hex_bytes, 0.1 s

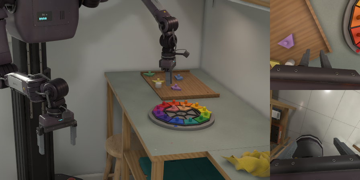R -251 654 1265, 0 100 0, -79 0 -61, 110. L 185 611 1884, 7 100 -2, -33 0 -94, 28. Base. Camera 1465, 1 33 94, 100 -3 0

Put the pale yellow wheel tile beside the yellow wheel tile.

8008008008008008000007506CB7F380C7E377FBDC800800800
